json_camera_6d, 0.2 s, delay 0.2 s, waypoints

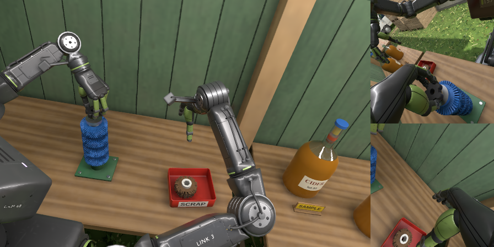R 2 4 889, -16 73 66, -18 -68 71, 96, tips 15 -13 123, 21 106 124, 4 106 125, -13 107 122, -28 105 102. L -306 -40 925, -15 74 65, -82 -46 34, 25, tips 15 -26 125, 28 -66 126, 4 -66 125, -10 -43 56, -22 -42 51. Base. Camera 1674, 15 -74 -66
{"right": {"position": [0.002, 0.004, 0.889], "rotation": [-0.970, 0.010, -0.243, -0.185, -0.679, 0.711], "gripper": 0.096, "thumb": [0.015, -0.013, 0.123], "index": [0.021, 0.106, 0.124], "middle": [0.004, 0.106, 0.125], "ring": [-0.013, 0.107, 0.122], "little": [-0.028, 0.105, 0.102]}, "left": {"position": [-0.306, -0.040, 0.925], "rotation": [-0.555, 0.485, -0.676, -0.818, -0.463, 0.340], "gripper": 0.025, "thumb": [0.015, -0.026, 0.125], "index": [0.028, -0.066, 0.126], "middle": [0.004, -0.066, 0.125], "ring": [-0.010, -0.043, 0.056], "little": [-0.022, -0.042, 0.051]}, "base": [0.000, 0.000, 0.000]}

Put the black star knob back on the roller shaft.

{"right": {"position": [0.003, 0.004, 0.889], "rotation": [-0.971, 0.012, -0.239, -0.183, -0.678, 0.712], "gripper": 0.096, "thumb": [0.015, -0.013, 0.123], "index": [0.021, 0.106, 0.124], "middle": [0.004, 0.107, 0.125], "ring": [-0.013, 0.106, 0.121], "little": [-0.028, 0.104, 0.103]}, "left": {"position": [-0.300, -0.038, 0.922], "rotation": [-0.554, 0.480, -0.680, -0.818, -0.466, 0.337], "gripper": 0.066, "thumb": [0.015, -0.004, 0.124], "index": [0.027, -0.091, 0.124], "middle": [0.005, -0.091, 0.125], "ring": [-0.010, -0.041, 0.060], "little": [-0.022, -0.041, 0.054]}, "base": [0.000, 0.000, 0.000]}
